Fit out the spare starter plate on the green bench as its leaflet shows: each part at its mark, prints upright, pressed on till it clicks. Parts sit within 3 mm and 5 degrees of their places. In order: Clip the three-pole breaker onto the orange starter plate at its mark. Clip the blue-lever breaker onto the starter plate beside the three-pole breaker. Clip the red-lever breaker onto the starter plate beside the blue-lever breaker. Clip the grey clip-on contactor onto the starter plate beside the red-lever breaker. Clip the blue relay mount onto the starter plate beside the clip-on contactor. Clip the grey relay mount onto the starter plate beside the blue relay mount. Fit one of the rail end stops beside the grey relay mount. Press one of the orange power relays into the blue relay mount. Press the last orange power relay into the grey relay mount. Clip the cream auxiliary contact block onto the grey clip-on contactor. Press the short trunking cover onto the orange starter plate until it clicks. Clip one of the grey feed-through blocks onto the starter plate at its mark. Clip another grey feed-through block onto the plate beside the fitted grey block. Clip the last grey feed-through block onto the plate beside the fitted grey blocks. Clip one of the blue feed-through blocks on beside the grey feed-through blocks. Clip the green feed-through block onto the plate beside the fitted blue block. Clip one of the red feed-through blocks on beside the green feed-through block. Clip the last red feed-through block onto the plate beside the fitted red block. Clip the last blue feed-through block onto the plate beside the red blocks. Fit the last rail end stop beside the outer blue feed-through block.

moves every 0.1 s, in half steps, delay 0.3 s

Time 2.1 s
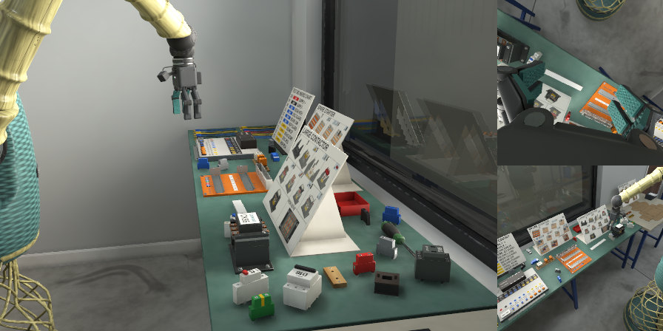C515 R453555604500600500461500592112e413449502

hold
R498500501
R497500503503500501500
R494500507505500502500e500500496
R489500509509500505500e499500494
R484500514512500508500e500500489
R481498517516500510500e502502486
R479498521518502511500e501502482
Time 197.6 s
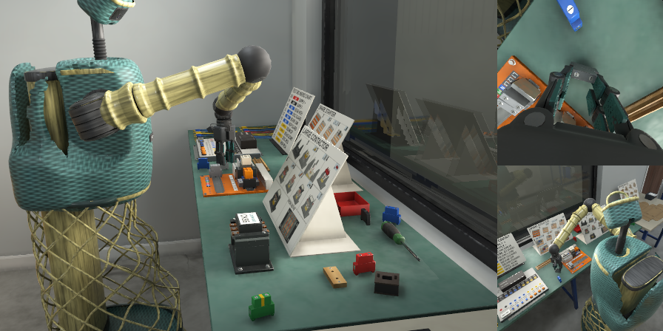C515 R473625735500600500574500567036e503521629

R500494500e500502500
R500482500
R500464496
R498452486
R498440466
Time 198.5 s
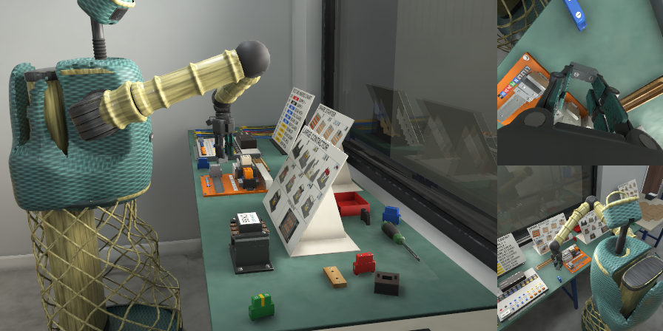C515 R473612728500600500574500567036e501513619

R495464426498528501500
R493478431498534501500
R493490435498534501500
R492502438498534501500e485492443
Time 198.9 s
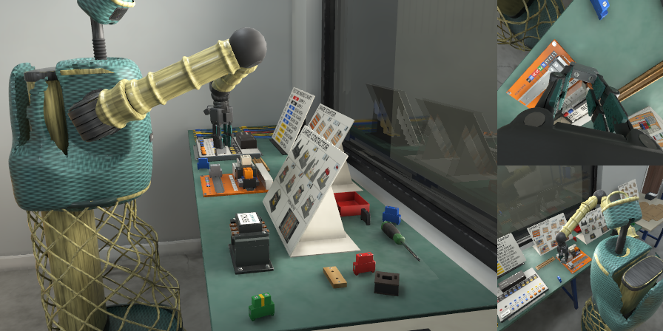C515 R472601714500600500579500561036e498505601

R491514442500536500500
R488532450500536500500
R484548461498534501500
R482558480498526501500
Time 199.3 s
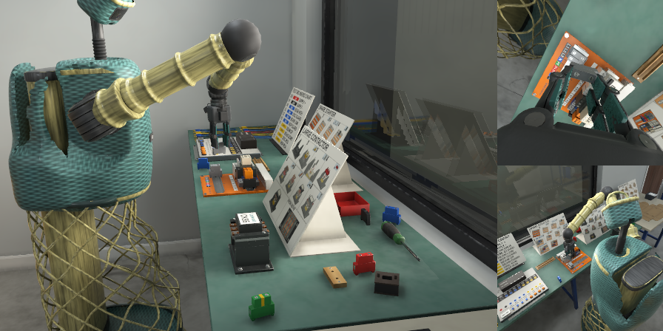C515 R470600700500600500592500538036e494502588

R483560497500518500500
R489548505500510500500
R494530505
R497514503
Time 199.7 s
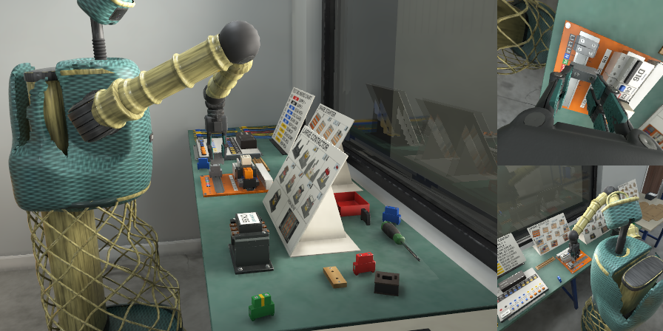C515 R467611693500600500599500517036e495505588

hold
hold
hold
hold
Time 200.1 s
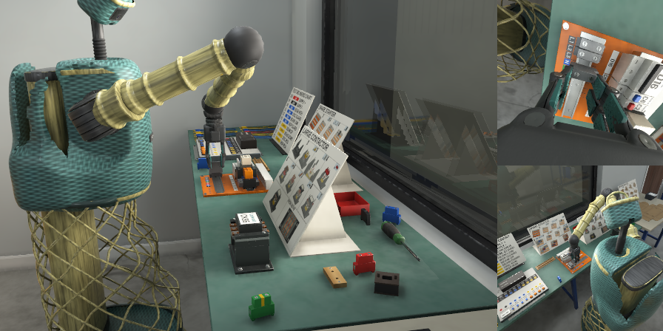C515 R466617694500600500599500514036e497507590

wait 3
R501504506
R499510512502500499500
R499514512
R498514510
R499514507
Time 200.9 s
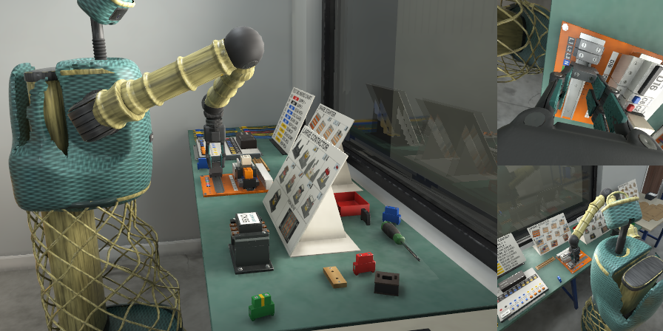C515 R466618695500600500599500514036e497507592

R500514504
R499516503
R498518501e507516506
R500520500497500499500e509516509
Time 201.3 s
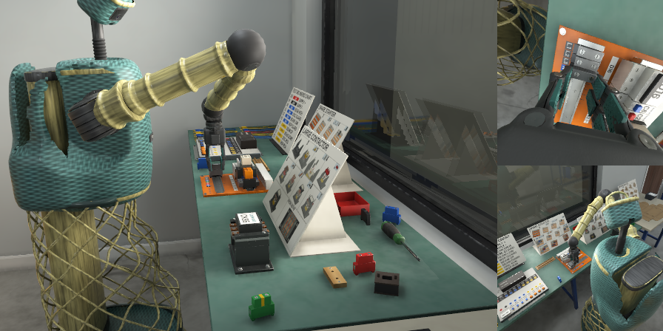C515 R466621697500600501599500514036e498509594

R500522500
R500528500496500500500
R500532500
R500534500
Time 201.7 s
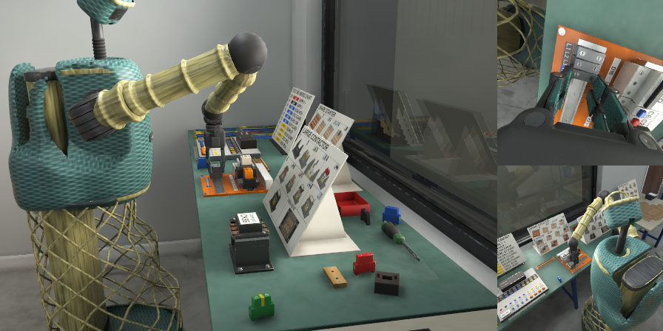C515 R465623697500600501599500514036e499511595

hold
hold
R500520500497500499500
R500508500500500500500
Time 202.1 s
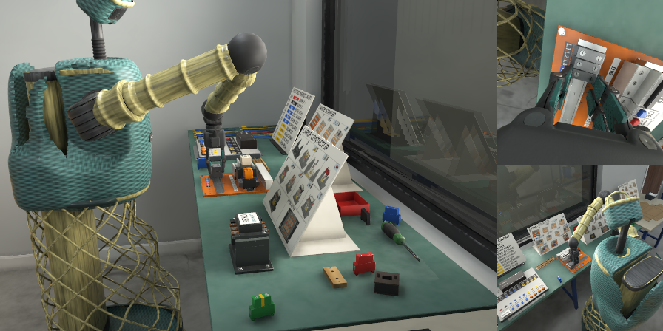C515 R465623697500600501599500514036e499511595

R500500500
R501496502
hold
R500494500
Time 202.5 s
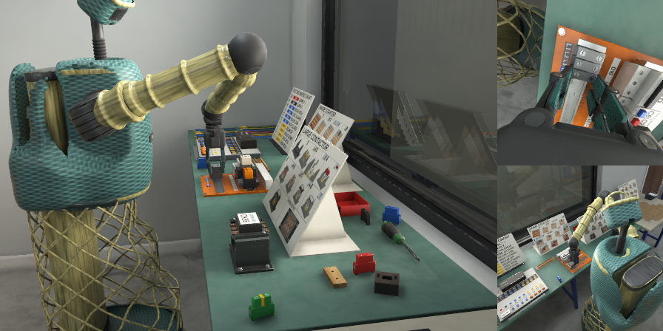C515 R465623697500600501599500514036e499511594

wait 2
R500494500500500500514
hold
R500496500
hold
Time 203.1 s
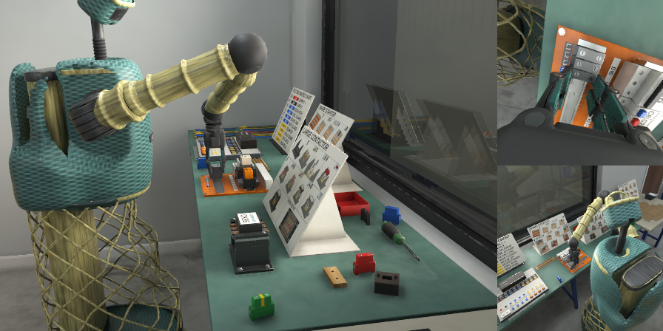C515 R465623697500600501599500514039e499511594

hold
hold
R498488501
R500472500
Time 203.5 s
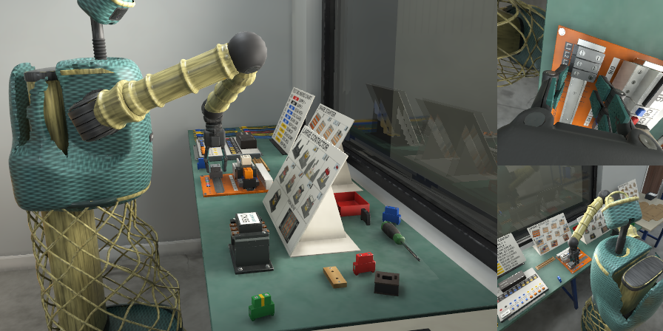C515 R465622697500600501599500514051e499510594

R504450500
R512432497
R534424487
R556426479500500500527
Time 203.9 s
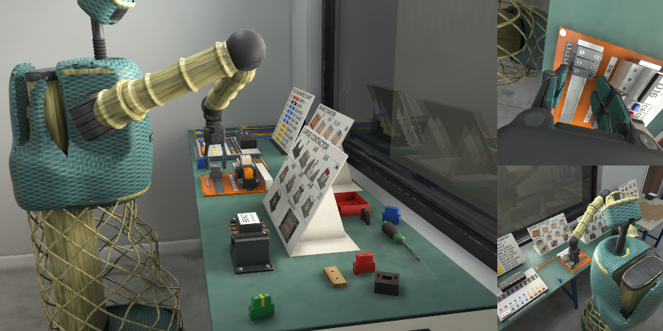C515 R466616697500600501599500514051e497507592

R576438470e478492431
R588452467498504501500e482504436
R595464463498510501500
R597472463499516498500
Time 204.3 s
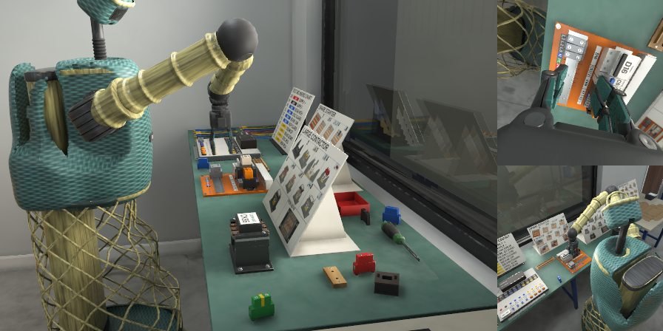C515 R477601692500600501599499514071e492501580

R596476461499520498500
R598478460499522498500
R599482457499524498500
R598486455499526498500
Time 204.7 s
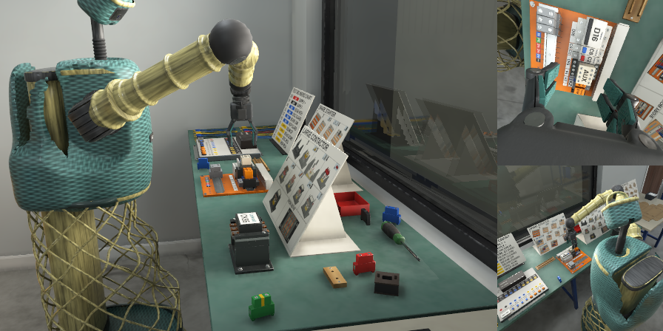C515 R497594684500600501600500503078e488502568

R596488454500528500500
R595490453498528501500
R594492451497528499500e498512481
R593492449499530498500
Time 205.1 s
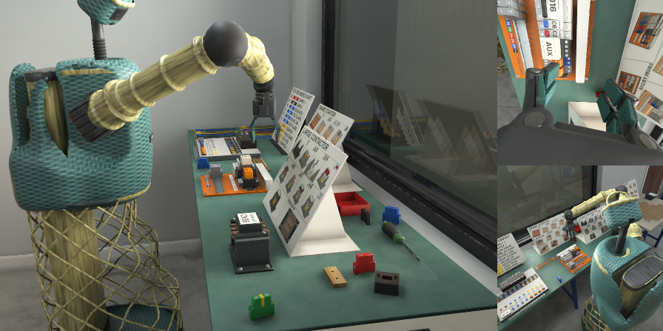C515 R521590672500600501598501481078e485504561

R592494445499530498500
R590496442499528498500
R589500440499526498500
R588502438499524498500
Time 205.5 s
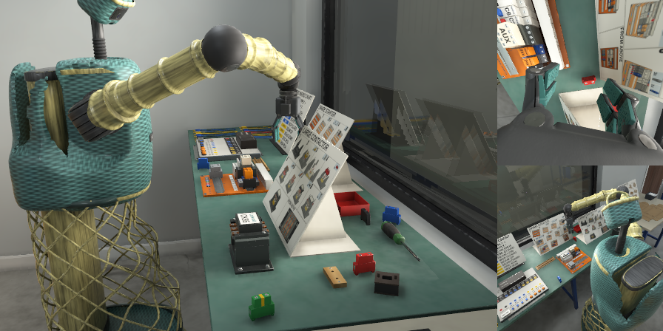C515 R539588662500600501593501463078e485506558

R585504435497522499500
R581506432497520499500
R581508431499516498500
R577510428499512498500
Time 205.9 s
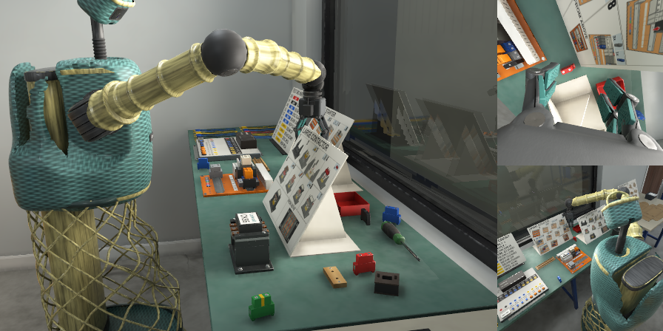C515 R558589648499600500585501447078e485509555

R573514423499506498500
R569518420
R566522418
R561524416
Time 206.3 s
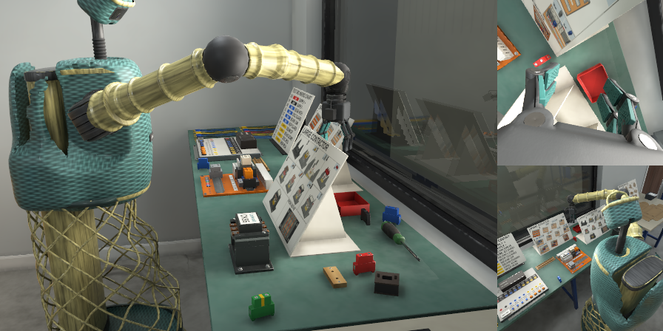C515 R575591632499600500579501439078e486514554

R558528415
R553530413
R545536411
R540540409
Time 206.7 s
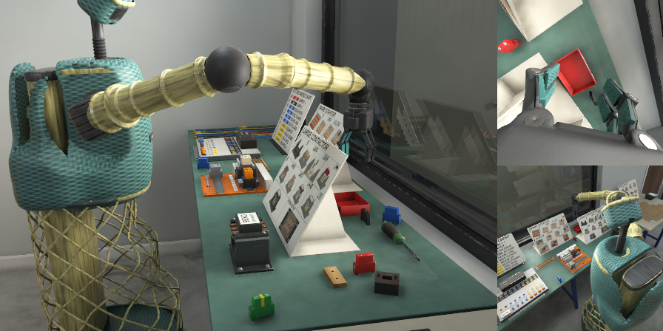C515 R588596613499600501579501439078e487520552

R536546409
R532548411
R524550417
R516546425
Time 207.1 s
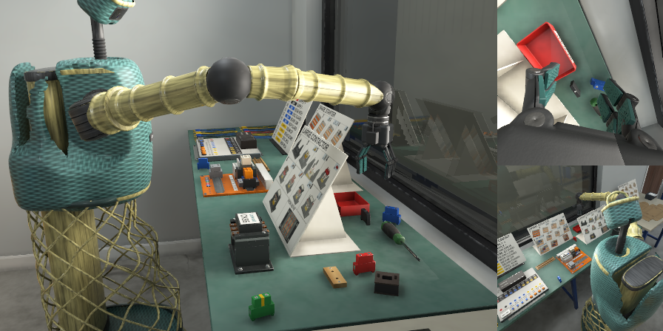C515 R598604593499600500579501439078e488528549

R507538453
R503526481
R500512500
R499502503
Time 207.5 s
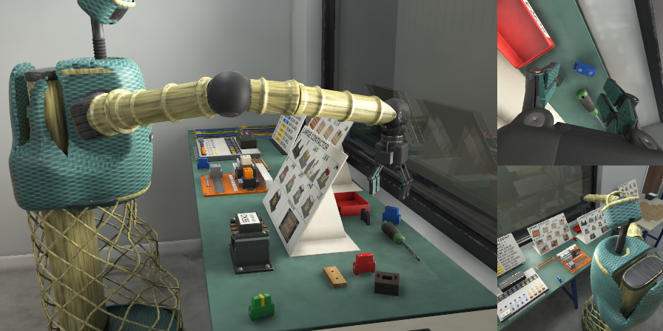C515 R601614577500600500579501439078e488534546

R497498499
R500498500
hold
hold
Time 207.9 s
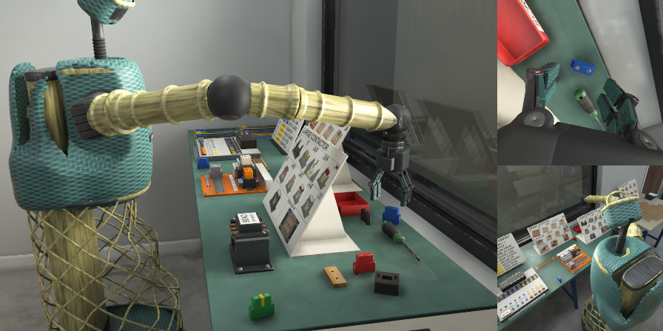C515 R601616577500600500579500439078e488535546

hold
hold
R498498501
hold
R498498501
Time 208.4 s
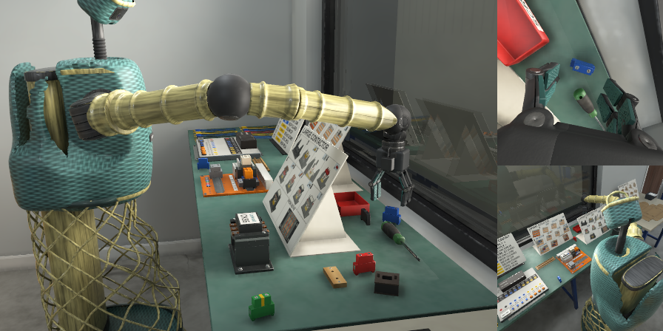C515 R601616577500600500579500439078e488535546

R498498501
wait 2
R499510503500502500477
R499524503
R501536502500502500500
R501538502
